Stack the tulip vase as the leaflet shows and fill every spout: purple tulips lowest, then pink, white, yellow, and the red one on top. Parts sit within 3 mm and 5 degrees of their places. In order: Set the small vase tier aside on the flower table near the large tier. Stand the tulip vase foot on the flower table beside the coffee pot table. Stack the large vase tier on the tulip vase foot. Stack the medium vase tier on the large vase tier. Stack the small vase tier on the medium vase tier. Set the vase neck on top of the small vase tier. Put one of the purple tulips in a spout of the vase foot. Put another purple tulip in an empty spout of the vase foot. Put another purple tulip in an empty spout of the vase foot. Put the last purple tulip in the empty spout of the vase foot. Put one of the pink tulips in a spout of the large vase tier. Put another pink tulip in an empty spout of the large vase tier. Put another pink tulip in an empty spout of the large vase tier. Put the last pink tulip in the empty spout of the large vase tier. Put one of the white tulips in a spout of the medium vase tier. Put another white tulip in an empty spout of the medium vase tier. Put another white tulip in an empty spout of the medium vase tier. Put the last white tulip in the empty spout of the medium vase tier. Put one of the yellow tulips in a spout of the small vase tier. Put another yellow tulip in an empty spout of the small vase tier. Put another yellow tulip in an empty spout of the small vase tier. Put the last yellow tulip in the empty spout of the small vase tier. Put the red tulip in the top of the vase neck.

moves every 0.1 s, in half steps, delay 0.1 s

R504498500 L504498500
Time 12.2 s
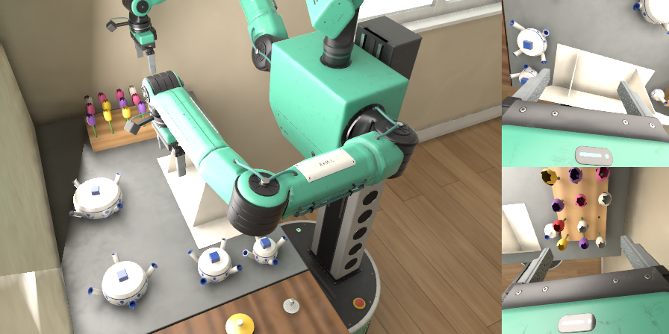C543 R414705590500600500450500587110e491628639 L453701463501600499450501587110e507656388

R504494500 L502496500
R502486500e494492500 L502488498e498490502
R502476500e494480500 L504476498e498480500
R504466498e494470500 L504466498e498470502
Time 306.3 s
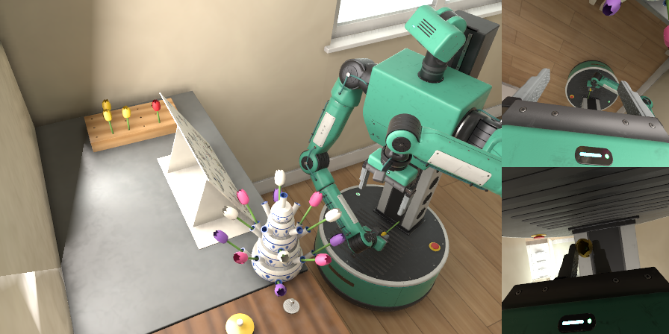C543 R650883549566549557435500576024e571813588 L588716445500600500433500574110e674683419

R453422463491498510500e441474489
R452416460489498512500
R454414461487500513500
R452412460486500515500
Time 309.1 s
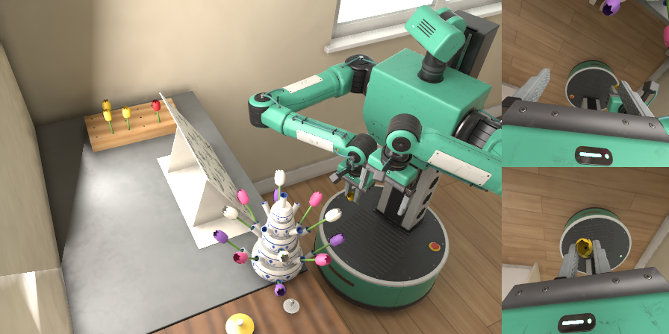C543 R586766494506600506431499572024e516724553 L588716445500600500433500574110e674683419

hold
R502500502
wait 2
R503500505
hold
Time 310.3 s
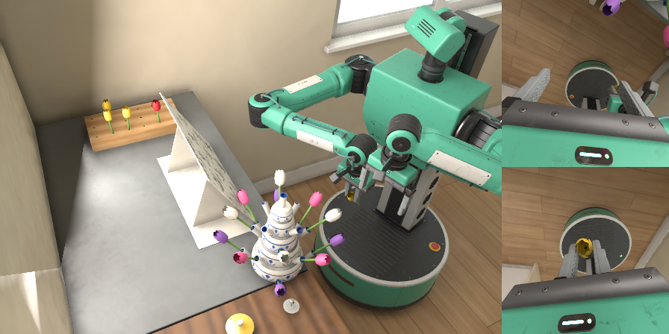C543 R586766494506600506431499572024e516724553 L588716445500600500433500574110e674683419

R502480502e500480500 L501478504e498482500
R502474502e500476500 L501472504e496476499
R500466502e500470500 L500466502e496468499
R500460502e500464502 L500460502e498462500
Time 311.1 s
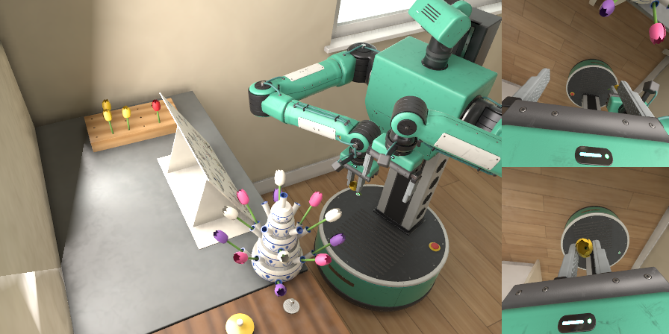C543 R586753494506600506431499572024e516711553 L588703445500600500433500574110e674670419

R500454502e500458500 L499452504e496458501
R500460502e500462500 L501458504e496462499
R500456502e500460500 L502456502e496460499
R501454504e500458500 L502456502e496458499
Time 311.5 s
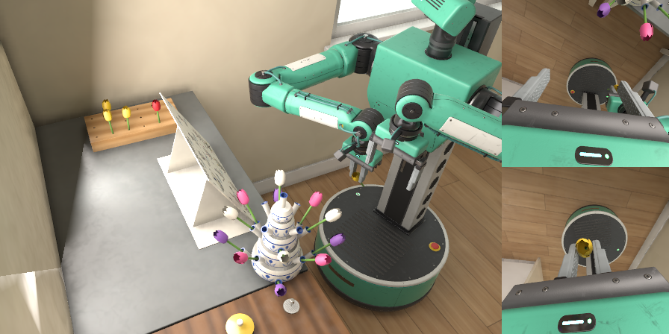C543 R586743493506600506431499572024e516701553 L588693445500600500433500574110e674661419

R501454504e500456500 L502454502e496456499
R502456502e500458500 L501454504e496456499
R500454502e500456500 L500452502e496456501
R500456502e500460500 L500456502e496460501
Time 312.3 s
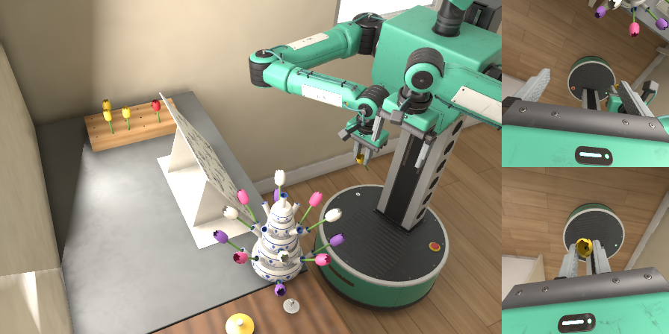C543 R586724493506600507431499572024e516683553 L588674445500600500433500574110e674642419

R502452502e500456500 L501452504e496456501
R500456502e500460500 L499456504e496458501
R500460502e500462502 L500460502e496462499
R499458504e500460502 L500456502e496460499
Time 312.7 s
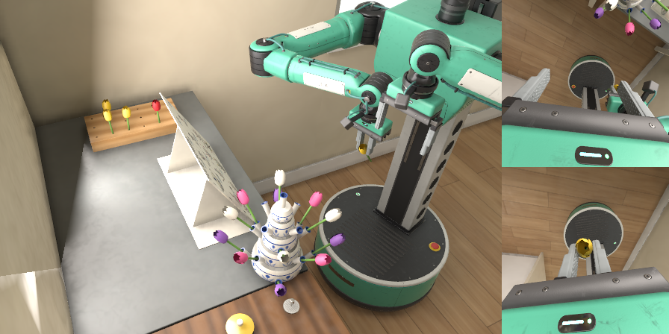C543 R586715494506600506431499572024e516673553 L588665445500600500433500574110e674633419

R502452502e500456500 L502452502e496458501
R502458502e500460500 L501456504e496460501
R502460502e500464500 L501460504e496464499
R499458504e500462502 L501458504e496462499
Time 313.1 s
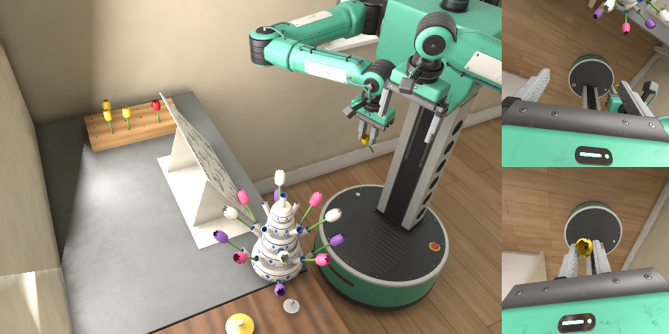C543 R586706494506600506431499572024e516664553 L588656445500600500433500574110e674624419

R499458504e500460502 L502458502e496460499
R502456502e500458500 L502456502e496458499
R502452502e500456500 L501452504e496456501
R502454502e500460500 L501454504e496458501
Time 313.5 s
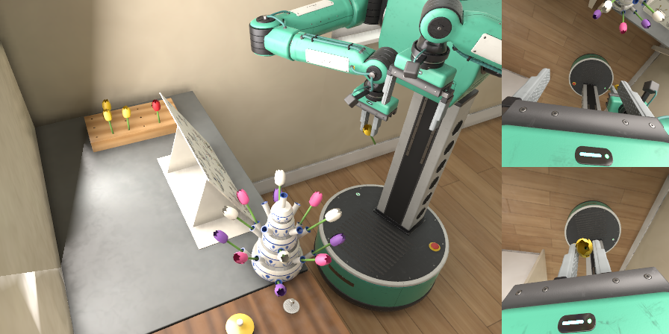C543 R586697494506600506431499572024e516655553 L588647445500600500433500574110e674615419

R499458504e500462500 L499456504e496460501
R499462504e500464500 L500462502e496464499
R500458502e500462500 L500458502e496462499
R502456502e500460500 L501456504e496460499
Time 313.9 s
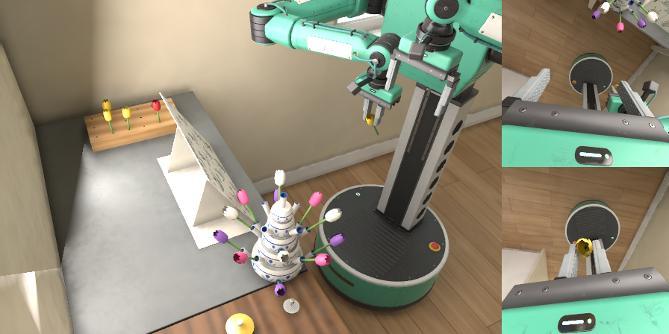C543 R586688494506600506431499572024e516647553 L588638445500600500433500574110e674606419

R502456502e500458500 L501456504e496460499
R501456504e500458500 L501456504e496460499
R501456504e500458500 L501454504e496458501
R502458502e500460500 L501456504e496460501
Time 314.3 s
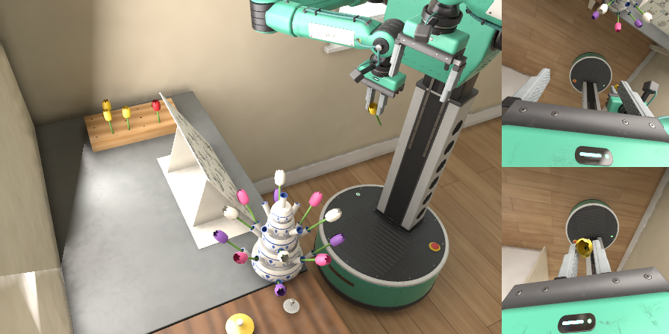C543 R586679494506600506431499572024e516637553 L588629445500600500433500574110e674597419

R502460502e500464500 L501460504e496464499
R500462502e500464502 L502464502e496464499
R499466504e500466502 L500466502e496464499
R501474504e500472502 L499472504e497470497
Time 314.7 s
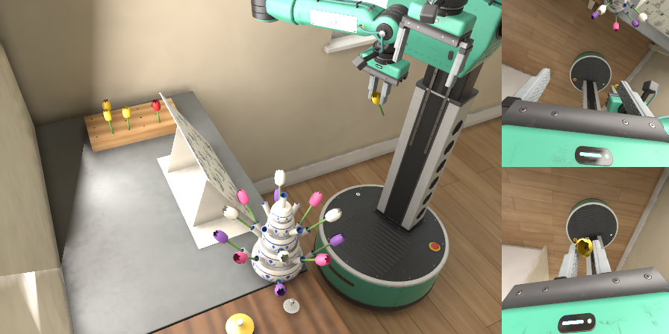C543 R586671493506600506431499572024e516629553 L588621445500600500433500574110e674588419

R501480504e500480500 L501478504e497482497
R502486502 L501486504e498488500
L502492502
hold
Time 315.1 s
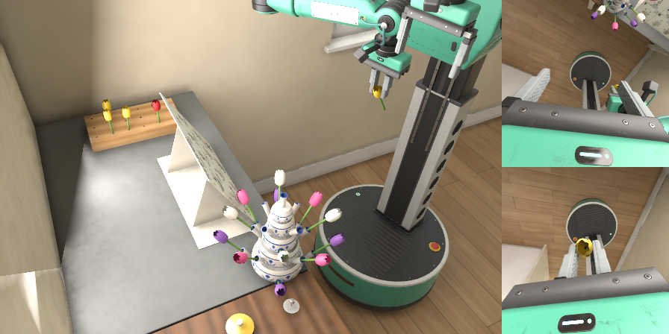C543 R586667494506600507431499572024e516624553 L588617445500600500433500574110e675583419

hold
hold
B501500500
B505500500
B512500500
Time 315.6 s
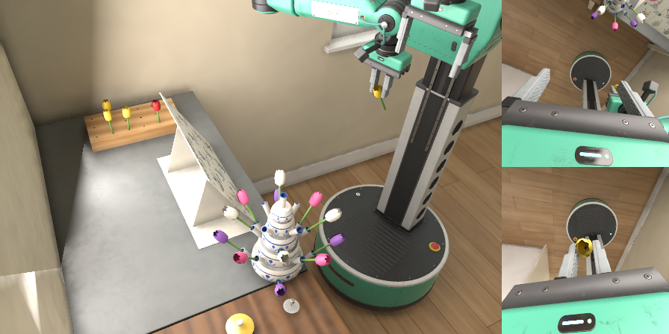C543 R586667493506600506431499572024e516624553 L588616445500600500433500574110e675583419

B520500501
R494500499 B527500501
B533500501
B538500500
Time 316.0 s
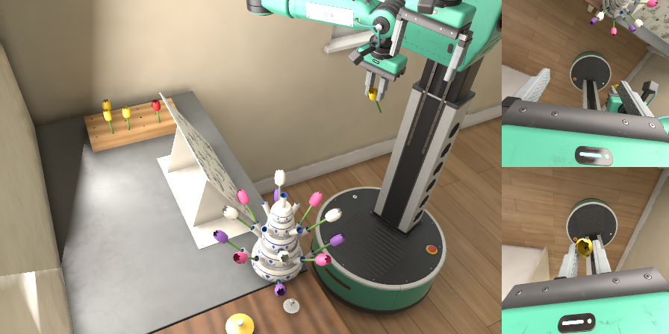C543 R581666488506600506430499572024e510624548 L583616440500600500433500574110e669583414

B542499501
B546499501
B550500501
B552500501
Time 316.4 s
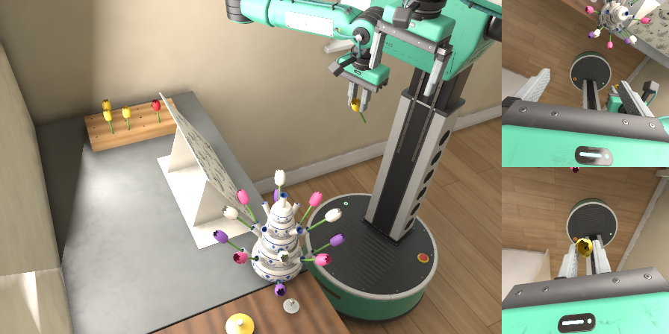C543 R567666476506600506430499572024e497624536 L570616428500600500432500574110e656583402

B554500501
B554499501
B554500501
B553500501
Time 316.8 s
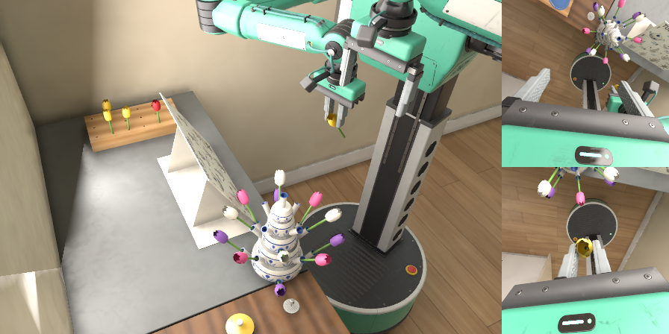C543 R550667460506600507430499572024e480624520 L553616412500600500432500573110e640583387

B551500501
B547499501
B543500501
B538500501
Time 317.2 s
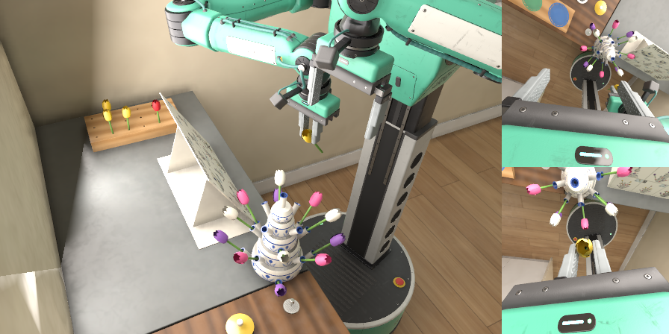C543 R535667445506600507430499571024e464624505 L537616397500600500432500573110e625583372

B533500501
B527499501
B520500500
B514500500
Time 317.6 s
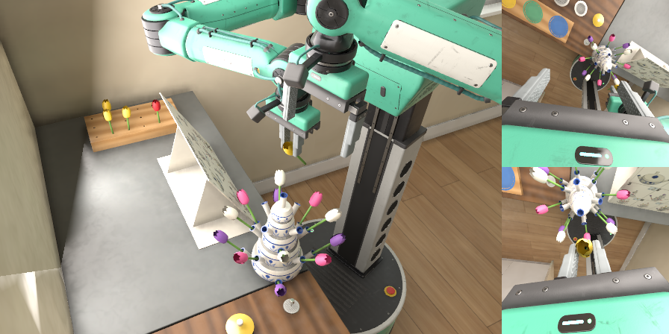C543 R524667435506600507430499571024e453624495 L527616387500600500432500573110e614583362

hold
hold
hold
hold
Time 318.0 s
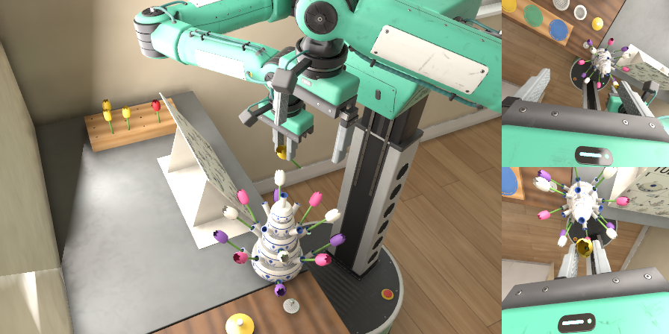C543 R522667433506600507430499571024e451624492 L524616384500600500432500573110e612583360

hold
hold
hold
hold
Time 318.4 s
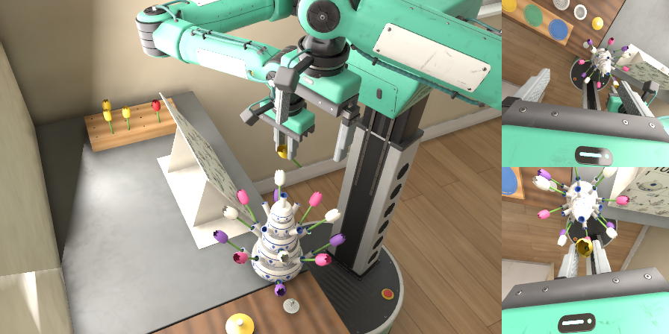C543 R522666433506600507430499571024e451624492 L525616384500600500432500573110e612583360

hold
hold
R486502497
R470508487
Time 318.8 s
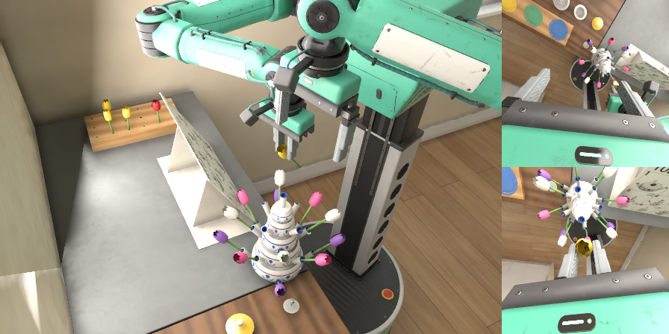C543 R522666433506600507430499571024e451624492 L525616385500600500432500573110e612583360

R450514476
R438518468
R430528458498502500500
R432540450
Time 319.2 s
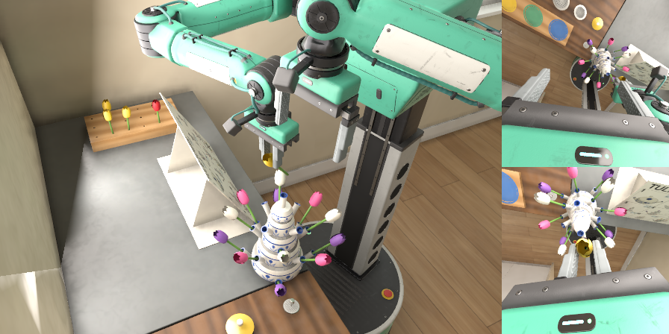C543 R512669428506600507430499571024e449626495 L525616384500600500432500573110e612583360

R445556446
R464566444
R480566448500502502500
R490560456e521524472
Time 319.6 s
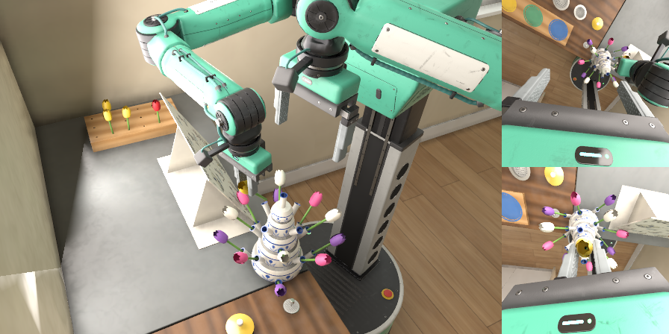C543 R500681416507600507430500572024e451631494 L524616385500600500432500573110e612583360

R494548472e515518481
R497532485498500500500e512516486
R499514494e505510495
R502502500
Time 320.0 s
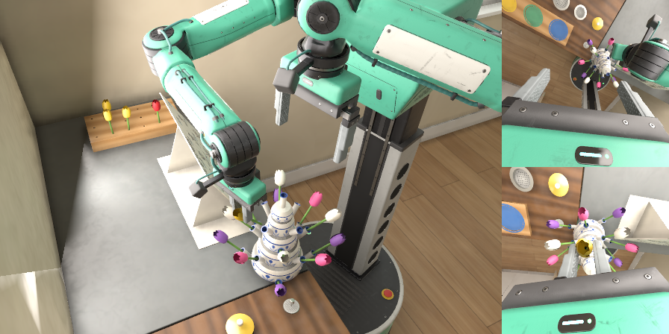C543 R499692409506600507431499572024e454636490 L525616384500600500432500573110e612583360

hold
hold
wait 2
R499496504
hold
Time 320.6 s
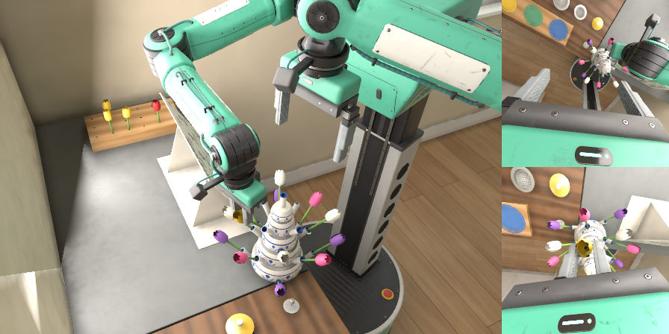C543 R499692409506600506431500572024e454636489 L525616384500600500432500573110e612583360

hold
hold
R503508505
R508518508
R512522511
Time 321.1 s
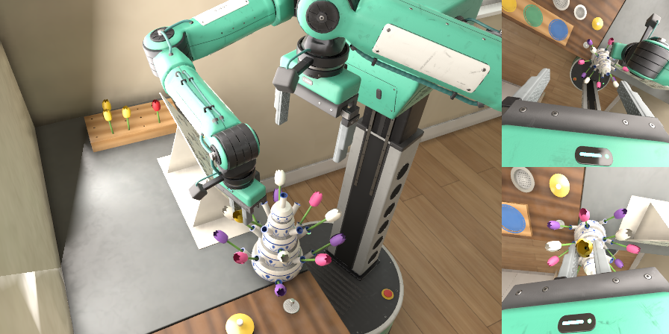C543 R499693409506600506431500572024e454636490 L525616384500600500432500573110e612583360

R513520514
R513520514
R513520515
R513520515
